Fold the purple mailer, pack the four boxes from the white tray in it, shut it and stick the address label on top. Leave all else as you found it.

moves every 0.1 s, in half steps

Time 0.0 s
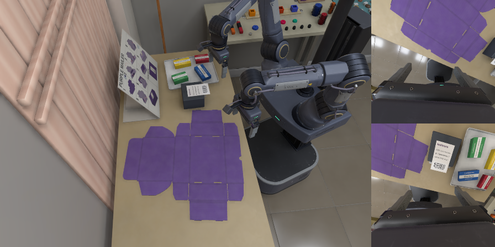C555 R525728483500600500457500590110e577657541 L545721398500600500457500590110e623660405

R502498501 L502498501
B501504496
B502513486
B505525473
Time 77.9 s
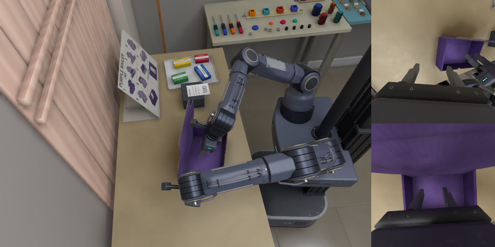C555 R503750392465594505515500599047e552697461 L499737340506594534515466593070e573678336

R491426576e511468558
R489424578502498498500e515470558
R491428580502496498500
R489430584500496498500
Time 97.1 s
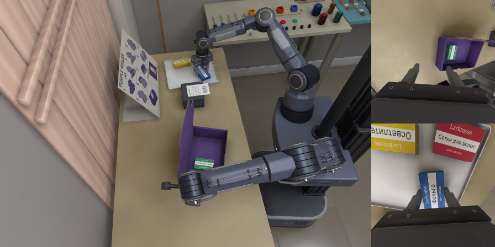C555 R508781531499600500590501544055e585704539 L499737340506594533515466593070e573677336

R502458490
R506420476
R511422446e506460482
R517450418e502470482
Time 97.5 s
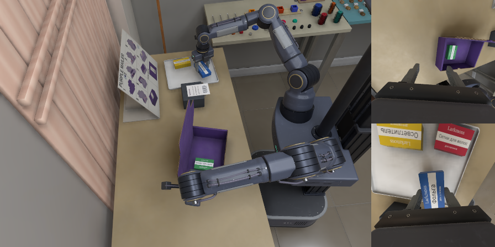C555 R509769525498600500590502544055e587698537 L499737340506594533515466593070e573677336

R518470404e496474480
R520476400e492474478
R520480398e488478476
R520482396e482480474
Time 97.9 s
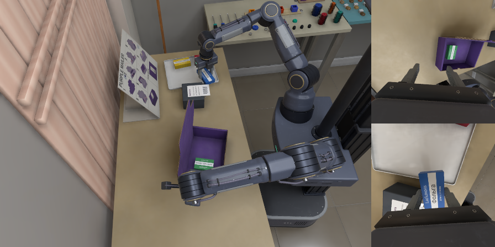C555 R514764506499600501590500544055e587692533 L499736340506594533516466593070e573678336

R518480386496498500500e478484472
R516480390498496500500e473486470
R514482392498488500500e469492469
R516484398498478500500e465498469
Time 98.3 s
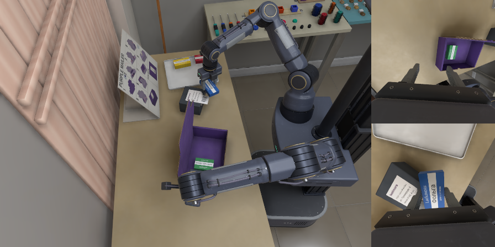C555 R517761483499600500588501548055e581688526 L499737340506594533515466593070e573678336

R514488398498464500500e459506469
R512492400500452500500e453510465
R509494408500446500500e451514463
R507496416500444500500e453518465
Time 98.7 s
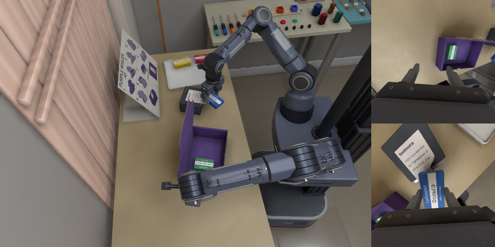C555 R519759462499600500568500573055e572690519 L499737340506594533515466593070e573678336

R505496422500444500500e453522465
R503496424500444502500e453522459
R499498416500448502500e451522449
R496498406500452500500e447522435
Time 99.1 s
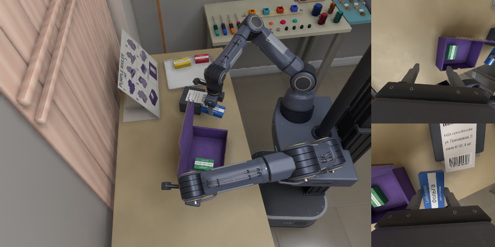C555 R519759444499600500533500594055e562694510 L499737340506594533515466593070e573677336

R490498400500468500500e449520423
R484500400500484500500e455520415
R480500400500494502500e459520409
R478498400e466518407
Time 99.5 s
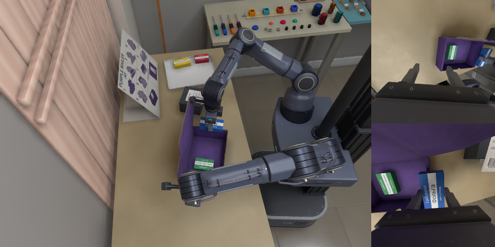C555 R516759423499600500517500599055e552698492 L499737340506594534515466593070e573678336

R480498400e472518404
R481500408498500500500e478520406
R489500442e489514438
R498498482
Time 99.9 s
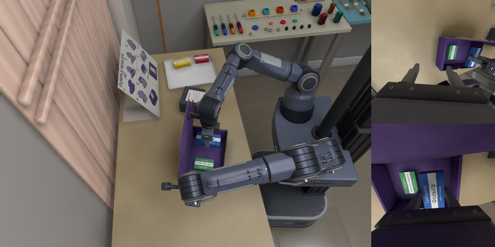C555 R512760404499600500517500599055e548702474 L499737339506594534515466593070e573677336

hold
hold
hold
hold
hold
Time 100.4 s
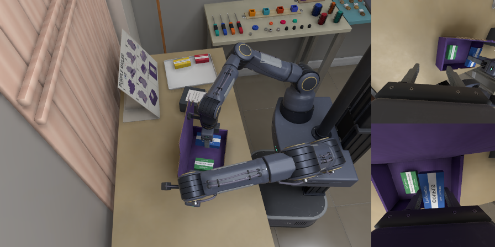C555 R512760404499600500517500599055e548702474 L499737339506594534515466593070e573678336

R502498504
hold
hold
hold
R500526502
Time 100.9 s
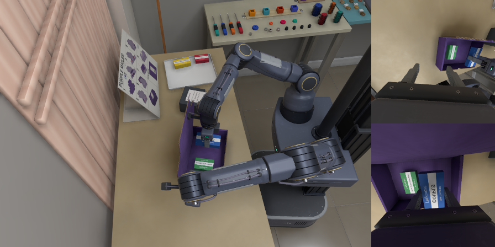C555 R512760404499600500517500599055e548702474 L499737339506594534515466593070e573678336

R498554502
R498570504
R496564504e486536502
R498558502e486536500
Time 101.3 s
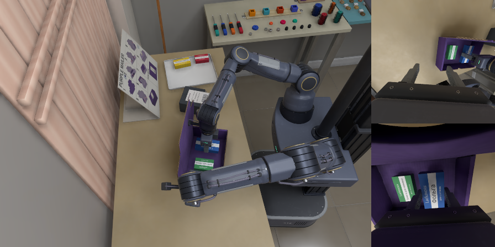C555 R511773405499600500517500599055e546708475 L499737339506594534515466593070e573678336

R498544502
R500532502
R502522502
hold
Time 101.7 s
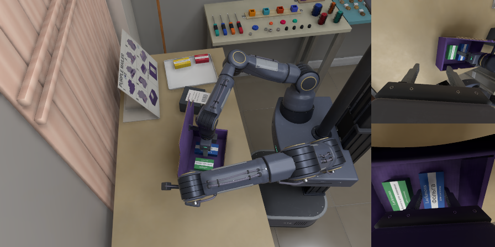C555 R510781405499600500517500599055e545711475 L499737339506594534515466593070e573677336

hold
R502498502
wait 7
R502498502500500500517
hold
hold
hold
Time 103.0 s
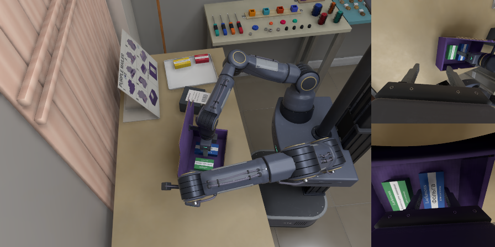C555 R510781405499600500517500599058e545711475 L499737339506594534515466593070e573677336

hold
hold
hold
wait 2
R502472502
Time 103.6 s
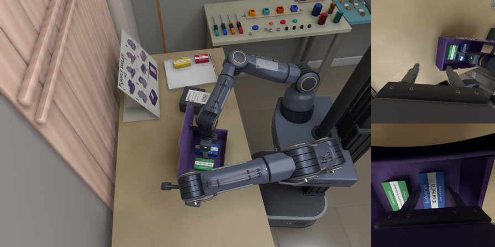C555 R510780405499600500517500599072e545711475 L499737339506594534515466593070e573677336

R504430502
R506402508
R508400520e518458514
R515428550e517468544
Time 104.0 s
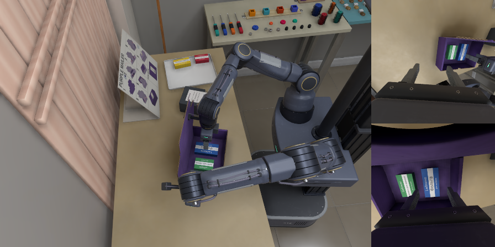C555 R511761407499600500517501599072e548703476 L499737339506594534515466593070e573677336

R523466584e521474580
R528494606e528480598
R530500612e536482601
R530500612e542484599
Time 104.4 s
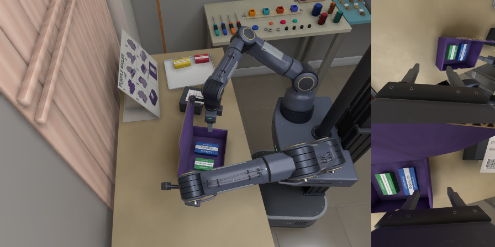C555 R517759429499600500517501599072e554697496 L499737340506594534515466593070e573678336

R528500608e547486591
R522500612e551488585
R516500614e555490579
R510500612e557492573
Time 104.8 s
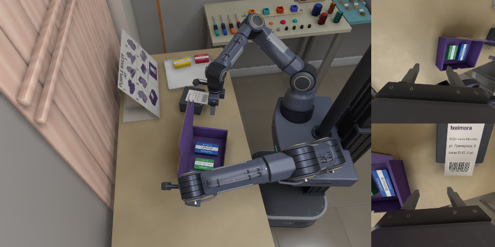C555 R521760453499600499517501599072e566694515 L499737340506594534515466593070e573677336

R506502610e555496563
R504502612e557498559
R504502612e557500553
R502502614502498502500e557502549
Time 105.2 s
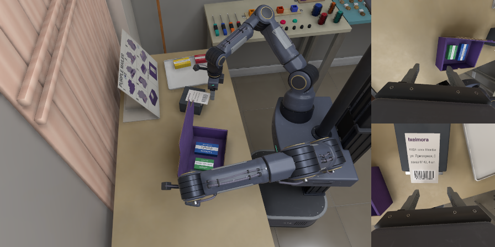C555 R521760477499600499517501599072e578693528 L499737340506594534515466593070e573678336

R498502612502496502500e553504543
R494502610500494502500e549506537
R492504608500494504500e545510533
R490506610502492506500e541514531
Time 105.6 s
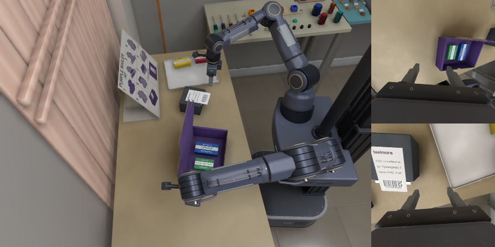C555 R520761500496600499512501599072e590694536 L499737340506594534515466593070e573678336

R486506612502488508500e536518529
R484506610500486508500e528520526
R482506608500486508500e522524524
R482504608502488508500e518524520
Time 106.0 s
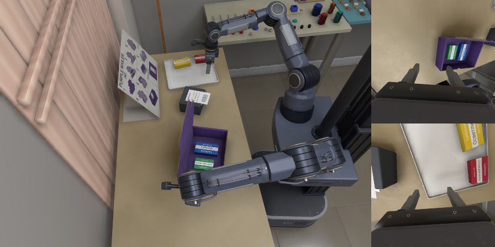C555 R516763524491600499503501600072e597699542 L499737340506594534515466593070e573677336

R482506608502486508500e512530520
R482506608500486508500e506532518
R482506608500486510500e500534516
R482506610502486510500e494536512
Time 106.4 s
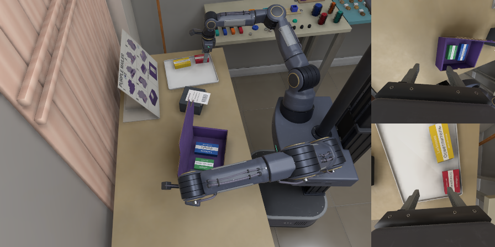C555 R511764548485599498492501600072e599705546 L499737340506594533515466593070e573677336

R482506610502486510500e486538510
R487504578502490506500
R495500536
hold
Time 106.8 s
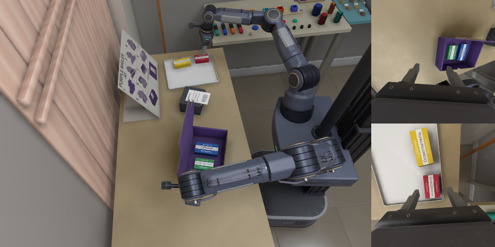C555 R509765561482598497486500599072e597711548 L499737340506594533515466593070e573677336

hold
hold
R502498500
R502508500
R500542498
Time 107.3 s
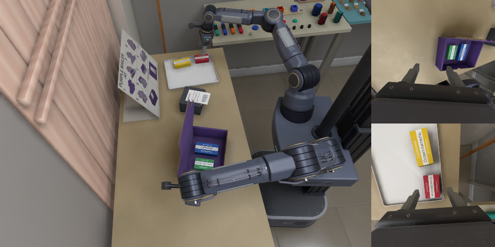C555 R509766561482598498486500599072e597711548 L499737340506594533515466593070e573677336

R500574496
R500572496e498538510
R500548498
R502522500
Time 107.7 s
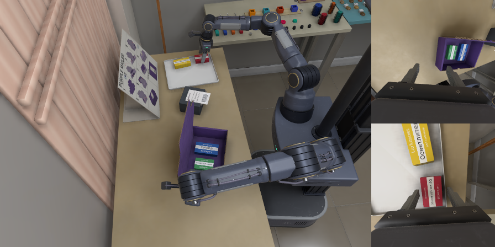C555 R509780561482598498486500599072e597717549 L499737340506594533515466593070e573677336

hold
hold
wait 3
R502498498
R500498496
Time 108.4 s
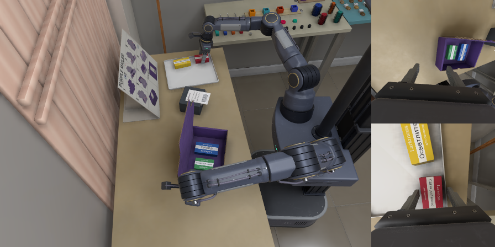C555 R509781561482598498486500599072e597718550 L499737340506594533515466593070e573677336

hold
hold
R502498500500500500495
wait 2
R502498498
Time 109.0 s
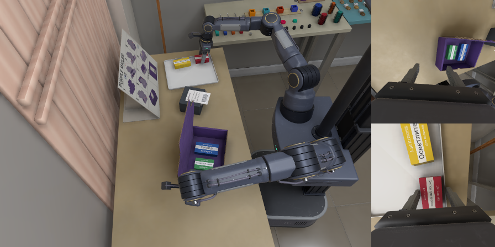C555 R509781561482598498486500599067e597718549 L499737340506594533515466593070e573677336

R502498498500500500495
hold
R502498498500500500495
hold
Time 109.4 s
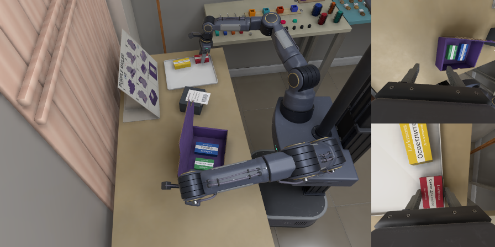C555 R509781561482598498486500599058e596717549 L499737340506594533515466593070e573677336

R502498498500500502495
hold
R502498500500500500495
hold
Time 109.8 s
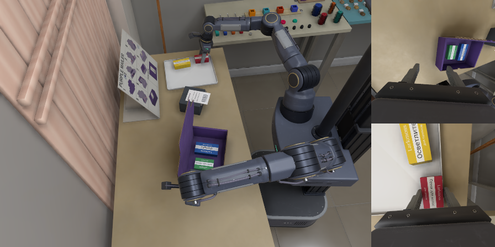C555 R509781561482598498486500599054e597717550 L499737340506594533515466593070e573677336

R502498500500500500495
hold
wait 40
R504454488
R508416472
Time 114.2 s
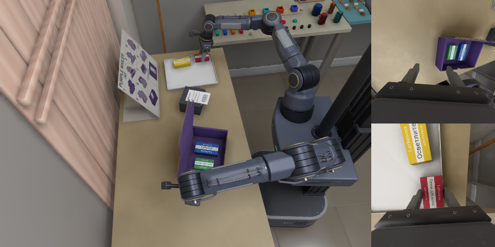C555 R509775559482598498487500599054e597716549 L499737340506594533515466593070e573677336

R511420438e514452490
R518454408500500500495e520464494
R522476396e518468494
R522480392e512464490
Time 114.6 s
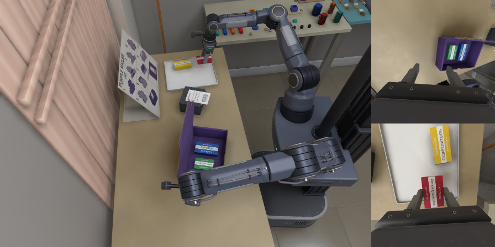C555 R512766543482598498487500599052e601706547 L499737340506594533515466593070e573678336

R522482392e506468488
R522484392e500470486
R520484392e494470484
R520482392e488472482
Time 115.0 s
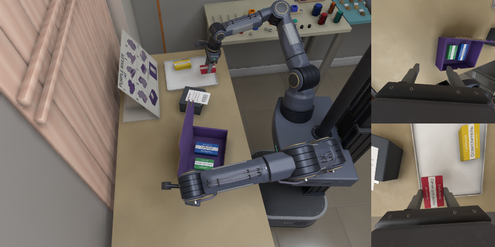C555 R517762517482598498487500599052e602699544 L499737340506594533515466593070e573677336

R520482390e482474478
R520484394e476476476
R518486390498504500500e468478473
R512488390498508500500e457480469
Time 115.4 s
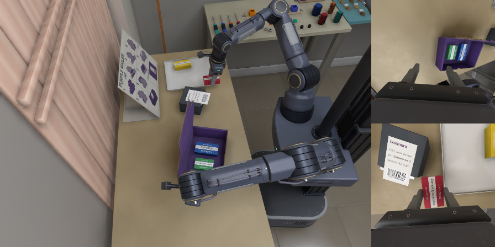C555 R520760494482598498489500599052e597693539 L499737340506594533515466593070e573678336

R508492392500510500500e447484465
R504492392500512500500e441488459
R502496388498516500500e433492451
R500498388498518500500e429494445
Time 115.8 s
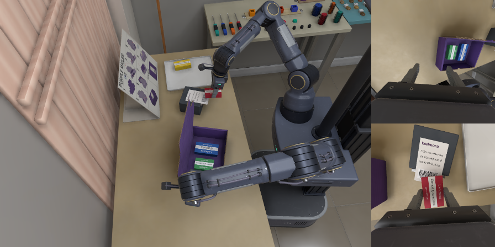C555 R521759471482598500499500600052e585690530 L499737340506594533515466593070e573678336

R498498390500518500500e427498439
R498498390500518500500e429502431
R496496388498518502500e431504425
R494496390498516502500e435506421
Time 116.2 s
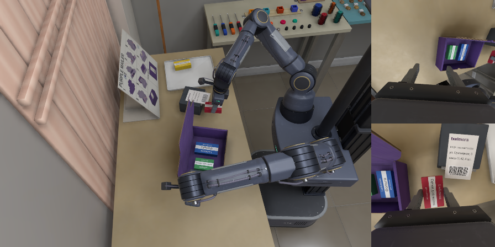C555 R520758447482598502512500599052e570690516 L499737340506594533515466593070e573678336

R490498390498512500500e435510413
R488500392500506500500e441516411
R484500394e449518409
R480500390e454522403
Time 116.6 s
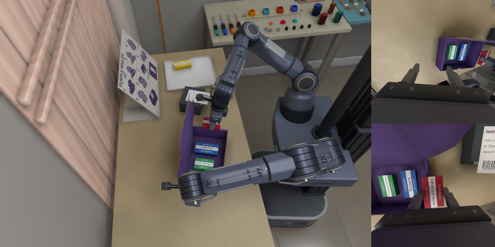C555 R516759424482598503516500599052e557692497 L499737340506594533515466593070e573677336

R478498392e460522401
R480498392e468524396
R480498394e476526398
R480500392
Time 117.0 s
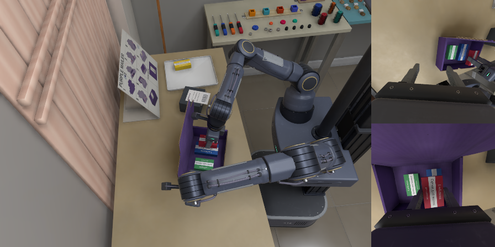C555 R512759400482598503516500599052e550698474 L499737339506594534515466593070e573678336

R480500396
R480498404
R489498440
R498498480
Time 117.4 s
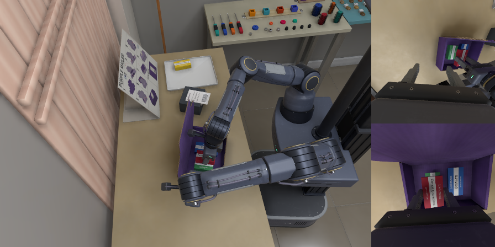C555 R508759383482598503516500599052e550702454 L499737339506594534515466593070e573677336

R500498502498502502500
hold
R502498502500500500500
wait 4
R500498504
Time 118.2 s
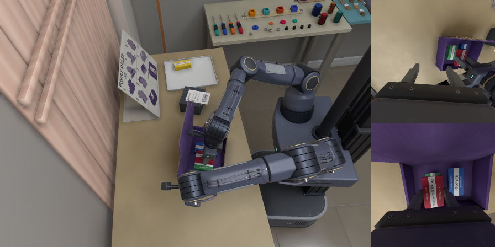C555 R508759383482598503517500599052e550702454 L499737339506594534515466593070e573677336

hold
R502498504
hold
hold
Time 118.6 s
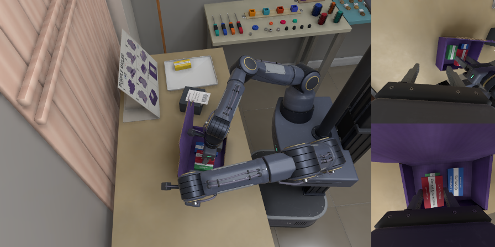C555 R508759384482598503517500599052e550702454 L499737339506594534515466593070e573677336

hold
R498526502e492520502
R496556502e486534502
R496564502
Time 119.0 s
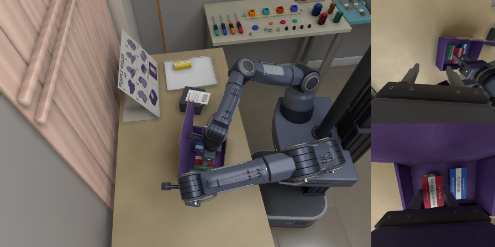C555 R507767384482598503517500599052e549705454 L499737339506594534515466593070e573678336

R498550502
R502534502
R502522502
R502512502
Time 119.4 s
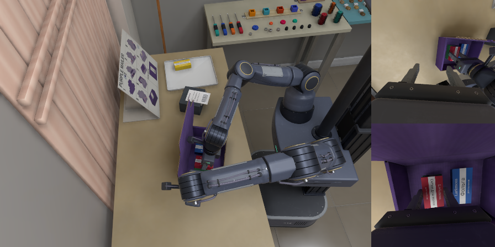C555 R507773384481598503517500599052e548708454 L499737339505594534515466593070e573677336

hold
hold
R502504504498500500505
hold
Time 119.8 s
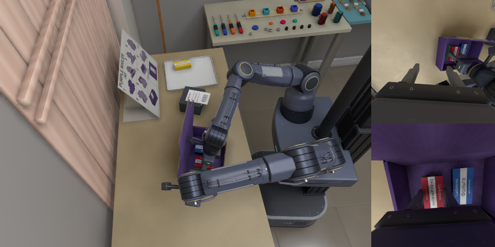C555 R507774384481598503517500599051e548708454 L499737339506594534515466593070e573678336

hold
R502498502
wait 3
R502498502500500500519
hold
hold
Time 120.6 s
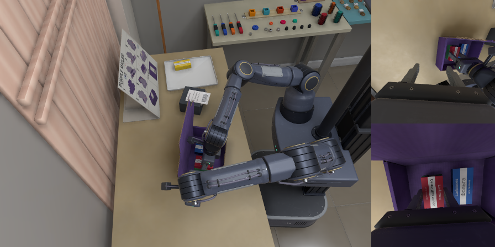C555 R507774384481598503517500599051e548708455 L499737339506594534515466593070e573678336

hold
hold
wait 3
R502496502
R502464502
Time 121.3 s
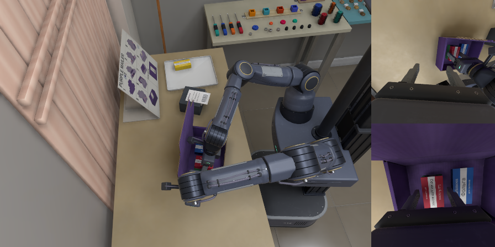C555 R507773384481598503517500599070e548708455 L499737339506594534515466593070e573678336

R502424506
R511422534
R519450570e503466570
R524478598e502472598
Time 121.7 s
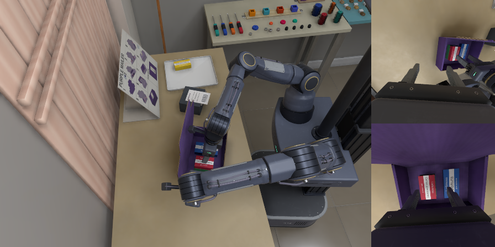C555 R509760391481598503517500599070e550700462 L499737339506594534515466593070e573678336

R526492606e506476602
R528498610e516476606
R528500610e524478602
R528500612e532478602
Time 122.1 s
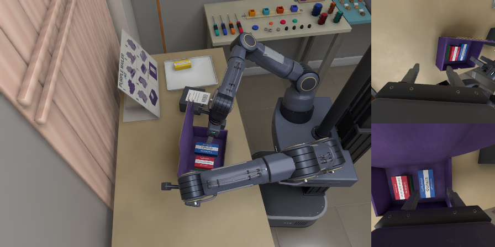C555 R514760414481598503517501599070e553694485 L499737339506594534515466593070e573678336

R528498608e536482595
R526500612
R524500610
R518500612e557486583
